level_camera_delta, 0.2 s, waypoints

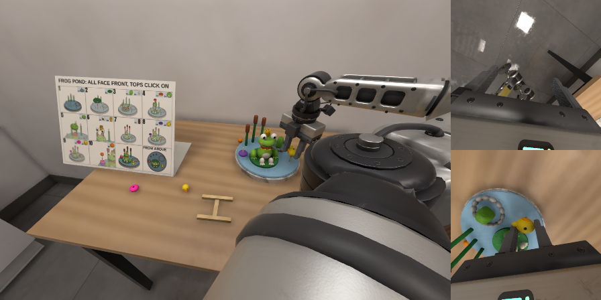R 219 335 402, 1 100 1, 53 0 -85, 34. L -458 278 -129, 0 100 0, -13 0 99, 110. Base. Head -53 39. Camera 410, 0 63 77, 100 0 0

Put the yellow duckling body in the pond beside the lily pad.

R499503499500500500490 L500500500 B500500500 E501500
